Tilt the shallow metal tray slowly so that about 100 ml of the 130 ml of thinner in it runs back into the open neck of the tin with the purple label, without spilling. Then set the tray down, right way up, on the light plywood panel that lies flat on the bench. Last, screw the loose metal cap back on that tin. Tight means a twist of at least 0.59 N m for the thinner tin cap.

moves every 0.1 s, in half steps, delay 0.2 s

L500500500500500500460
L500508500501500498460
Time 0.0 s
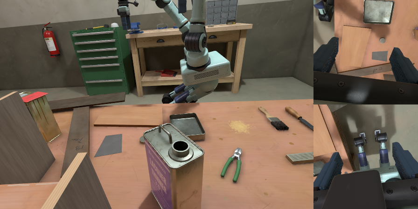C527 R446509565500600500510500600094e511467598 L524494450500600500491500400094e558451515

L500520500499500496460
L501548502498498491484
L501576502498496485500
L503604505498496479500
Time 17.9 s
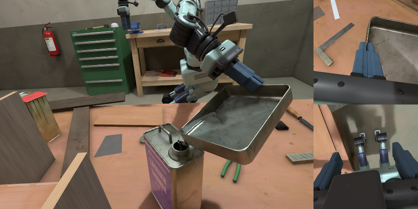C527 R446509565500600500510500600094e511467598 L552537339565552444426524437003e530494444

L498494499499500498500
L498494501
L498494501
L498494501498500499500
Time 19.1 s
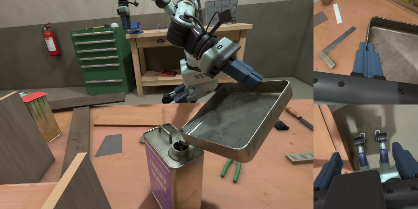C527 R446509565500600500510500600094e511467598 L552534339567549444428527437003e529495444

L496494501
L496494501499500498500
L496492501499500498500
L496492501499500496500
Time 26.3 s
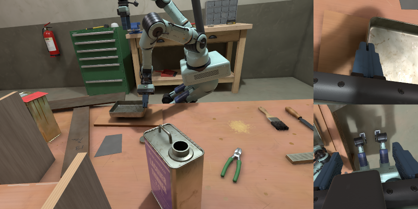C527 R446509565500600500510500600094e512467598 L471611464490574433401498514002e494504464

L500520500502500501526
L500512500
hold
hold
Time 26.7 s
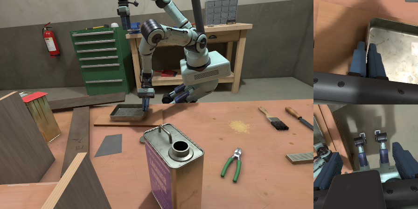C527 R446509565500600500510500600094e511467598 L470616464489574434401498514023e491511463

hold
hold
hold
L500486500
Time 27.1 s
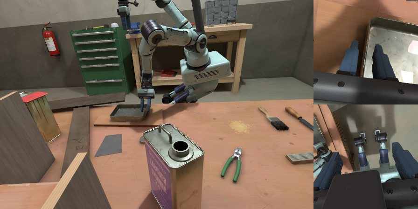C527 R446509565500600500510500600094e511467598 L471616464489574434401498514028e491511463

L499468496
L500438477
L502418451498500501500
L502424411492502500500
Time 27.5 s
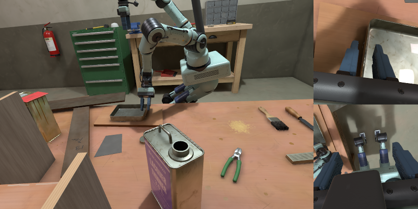C527 R446509565500600500510500600094e511467598 L471615464489575434401498514028e492509463

L503444378485502500540e558440479
L504472354481504501540
L504492345479504502540
L506506341479504502540
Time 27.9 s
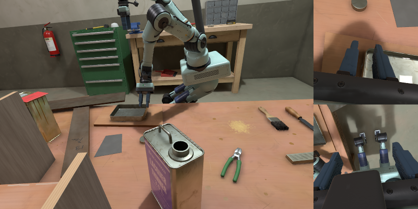C527 R446509565500600500510500600094e511467598 L471603453489572432401498515028e500496462

L504516345479504502540
L505528352480504503540e520544458
L504538368483504501518e514558458
L503544407487502501500e508558465
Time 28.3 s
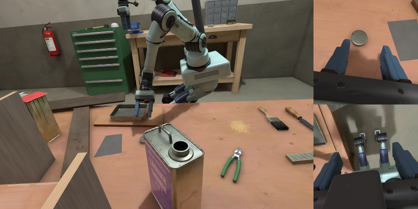C527 R446509565500600500510500600094e511467598 L471603424486562423401499517068e505497456

L501542446
L500532479
hold
hold
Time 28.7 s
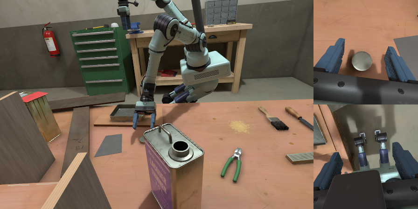C527 R446509565500600500510500600094e511467598 L472610409485557419402500518074e507506450

hold
hold
L500500500
L500502500
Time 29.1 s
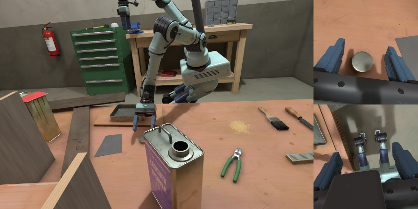C527 R446509565500600500510500600094e511467598 L472611408485557419402500518074e507508450

L500512500
L500524500
L500546500
L498560499
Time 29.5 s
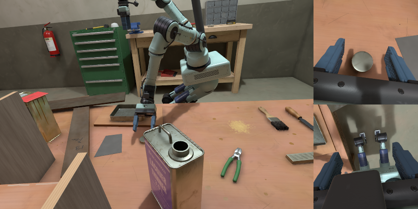C527 R446509565500600500510500600094e511467598 L472612408485557419402500518074e507508449

L500560500
L500548500
L500528500
hold
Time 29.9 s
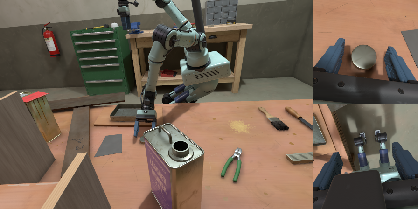C527 R446509565500600500510500600094e511467598 L472620408485557419402500518074e505516448

hold
L500502500500500500460
L500500500500500500460
L500500500500500500460
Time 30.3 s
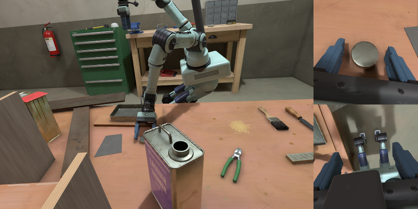C527 R446509565500600500510500600094e511467598 L472623408485557419402500518071e504519448

L500500500500500500490
L500500500500500500490
L500500500500500500490
hold
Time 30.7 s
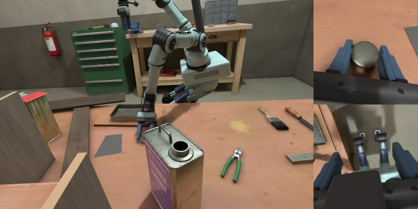C527 R446509565500600500510500600094e511467598 L472623408485557419402500518048e504519448

hold
hold
hold
L500486500
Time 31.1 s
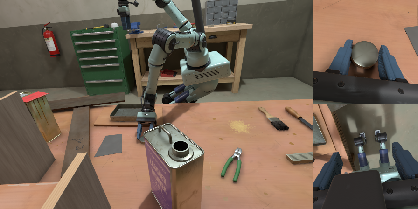C527 R446509565500600500510500600094e511467598 L472623408485557419402500518048e504519448

L501470498
L504438493e518442501
L508412486
L512390474500502500500
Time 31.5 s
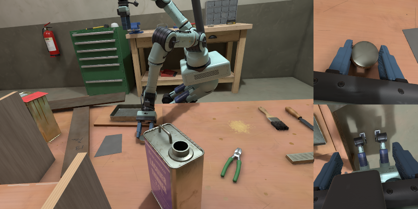C527 R446509565500600500510500600094e511467598 L472621408485557419402500518048e504518448

L516380467
L520376460500504500500
L521376454500504500500
L525378449500506500500
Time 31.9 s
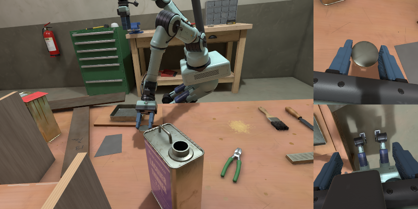C527 R446509565500600500510500600094e511467598 L474603404484557419402500519048e509502450

L525380447500506500500
L529382444500506500500
L530384440500508500500
L531388434500508500500
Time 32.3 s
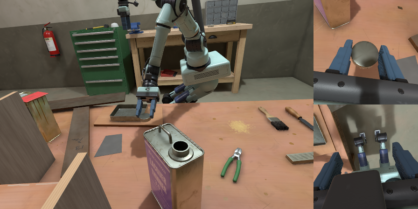C527 R446509565500600500510500600094e511467598 L477586397482557420402500522048e517484457

L536394425500508500500
L541404416
L545414409498504499500
L549428400498504499500
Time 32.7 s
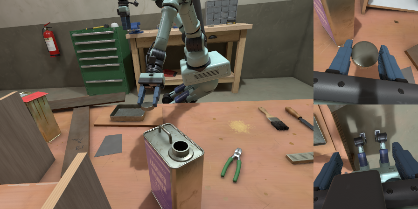C527 R446509565500600500510500600094e511467598 L483565385478557421404500527048e524472465

L553442393
L557456387e534518462
L558470383e540530447
L561484382500498500500e545542436
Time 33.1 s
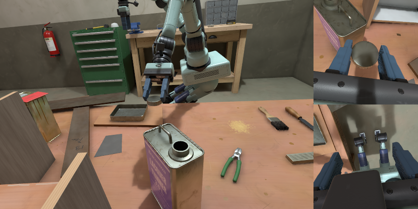C527 R446509565500600500510500600094e511467598 L491553368477557421404500529048e528470466

L561492380e538552434
L558502383e529560435
L553506393499498502500e515564440
L543508415e505556454
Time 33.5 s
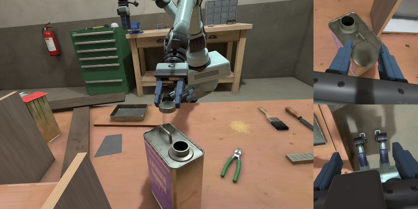C527 R446509565500600500510500600094e512467598 L500551349477557421404500528048e534476456

L530506440e499544466
L514502466498500499500e497526482
Le498512491
hold
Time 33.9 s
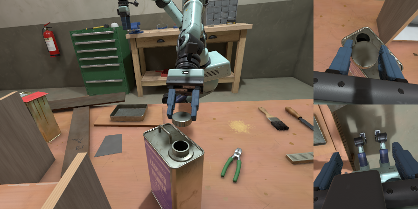C527 R446509565500600500510500600094e512467598 L507552335477557421404499527048e536485448

hold
hold
L499504489500496500500
L494506476500492500500
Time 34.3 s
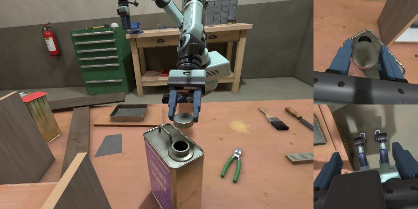C527 R446509565500600500510500600094e511467598 L508552334478556421404500527048e536487447

L491508458502486501500
L486508446502482501500
L482508447500484500500
L480514455
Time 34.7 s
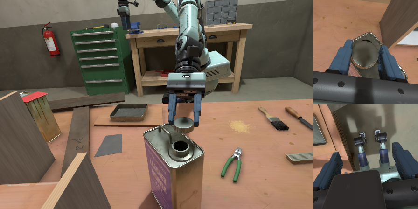C527 R446509565500600500510500600094e512467598 L508553331481557420403500523048e531491446

L485522471
L494528484
L500530494
L501528498
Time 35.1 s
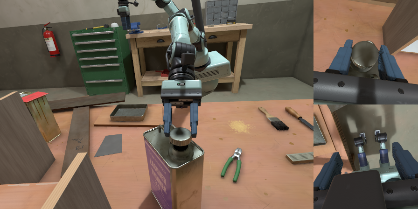C527 R446509565500600500510500600094e512467598 L505556323486557419401500517048e522503443

L500528500
L500526500
L500518500
hold
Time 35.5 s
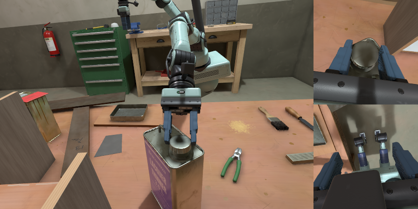C527 R446509565500600500510500600094e511467598 L505560322486557419401499516048e522506441

hold
hold
hold
L500506500e495504503
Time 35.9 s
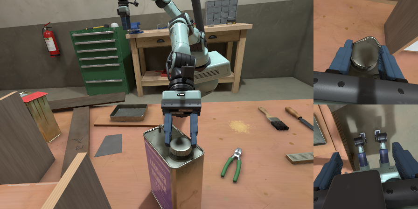C527 R446509565500600500510500600094e511467598 L505562322486557419401500516048e522507441

Le489508503
Le482512505
Le478516504
Le473520507
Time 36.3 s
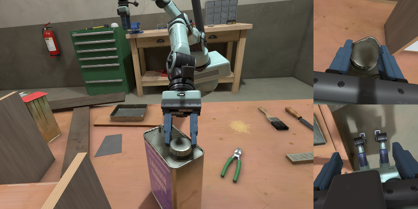C527 R446509565500600500510500600094e511467598 L505562322487557419401500516048e521508441

Le473522507
Le473524507
Le473528507
Le471534506
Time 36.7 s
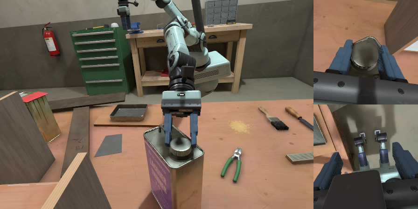C527 R446509565500600500510500600094e511467598 L505562322486557419401500517048e517510442

Le471538506
Le473540507
Le477540506
Le480544505
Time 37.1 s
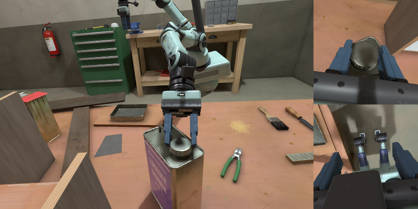C527 R446509565500600500510500600094e511467598 L505562322486557419401500517048e513515444

Le482548505
Le484554504
Le489554503
L498504499
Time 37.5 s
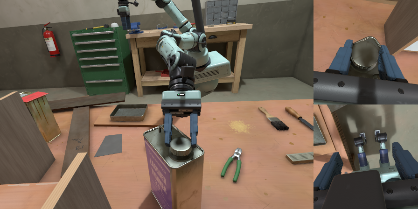C527 R446509565500600500510500600094e511467598 L505562322486557419401500517048e509521444

hold
hold
hold
hold
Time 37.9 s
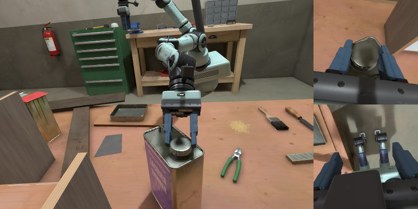C527 R446509565500600500510500600094e511467598 L505562322487557419401500517048e507528445

L498506501502512501500
L498506501502524501500
L496506501502538501500
L495506503502548501500
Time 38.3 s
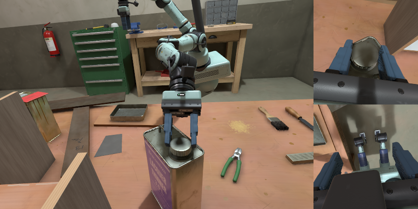C527 R446509565500600500510500600094e511467598 L505562322484557419402500519048e508528445

L495506503502554501500
L495506503502554501500
L495506503502550501500
L495506503502542501510
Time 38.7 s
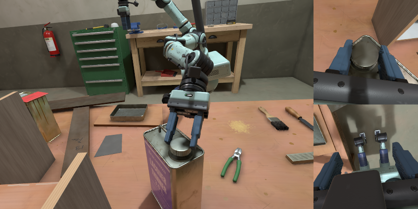C527 R446509565500600500510500600094e511467598 L504562322467557424408500540048e514527441

L497506503502530501508
hold
hold
hold
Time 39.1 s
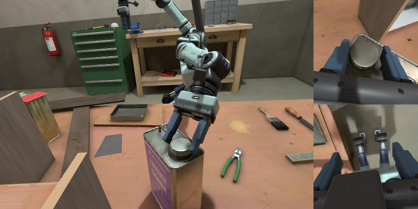C527 R446509565500600500510500600094e511467598 L504562323450557435421500561058e527528435

hold
hold
L501494496498480499500
L504490495498460499500
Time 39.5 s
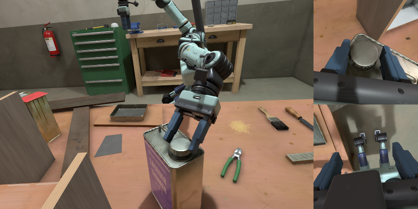C527 R446509565500600500510500600094e511467598 L504562323448557437423500564056e529528435

L502488494500438500500
L505492497500426500500
L506494500500422500500
L506496500498424499500
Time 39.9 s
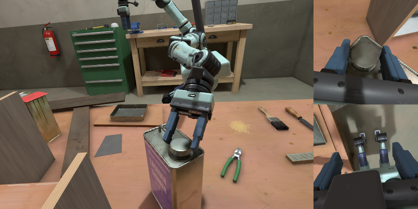C527 R446509565500600500510500600094e511467598 L504561322463557427411500545056e519527438

L506496500498430499500
L502496499498438499500
L502496499496446499500
L502500501498456499460
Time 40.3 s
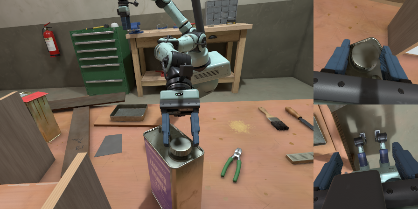C527 R446509565500600500510500600094e511467598 L505561322492558419400500509056e507528445

L504502501498470499460
L504502501498484501490
L502502501500494500490
L502502501500498500490
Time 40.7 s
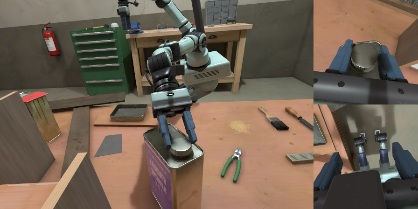C527 R446509565500600500510500600094e511467598 L505561322514557419401500483048e509532443

L500502500500508500500
L500502500500520500500
L498502499502534501500
L498502499502542501500e486476513
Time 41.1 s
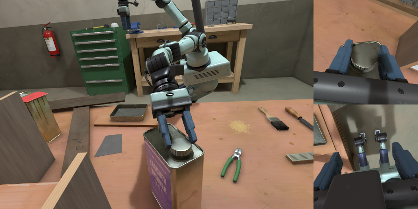C527 R446509565500600500510500600094e511467598 L505561322515556419402500483048e509532443

L498504499500546500500
L498504501500550500500
L498504501500554500500
L496506501500558500500
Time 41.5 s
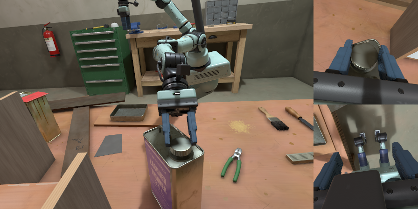C527 R446509565500600500510500600094e511468597 L505561322495557418400500506048e507529445

L496506501500562500500
L496506501502564501500
L496504501502562501500
L498504501502556501500
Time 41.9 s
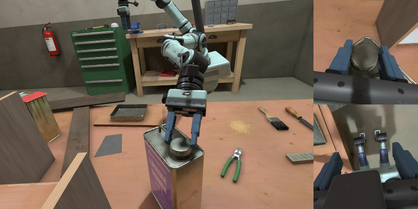C527 R446509565500600500510500600094e511468597 L504561322469556423407500537048e512525442

L498504501500540500500
hold
hold
hold
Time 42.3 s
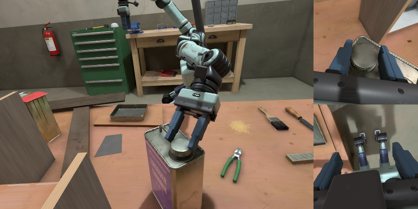C527 R446509565500600500510500600094e511468597 L504561322449556435422500562048e527527435

L499504502
hold
L499504502502500501500
L499504502502500501510
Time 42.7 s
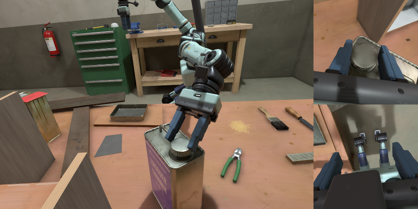C527 R446509565500600500510500600094e511468597 L504561322448556436423501564048e530527435

L499504502502500501508
hold
hold
L501500498500492500500
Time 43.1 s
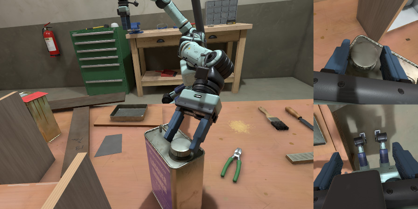C527 R446509565500600500510500600094e511468597 L504561322447556436423500564056e529527435

L501498496500472500500
L503498497500452500500
L505498497501434498500
L506498500501424498500
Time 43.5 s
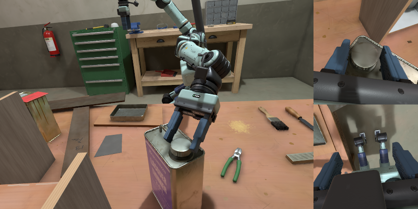C527 R446509565500600500510500600094e511468597 L504561322453556432418500557056e526527435

L506498500501422498500
L506496500498426499500
L504496499498432499500
L502496499496440499500
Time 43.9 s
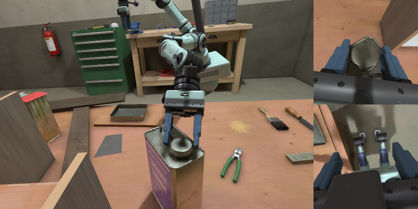C527 R446509565500600500510500600094e511468597 L505561322479558421403500525056e511525443

L502498499498450499500
L504502499498462499460
L504502499498476501460
L502502501498488501490
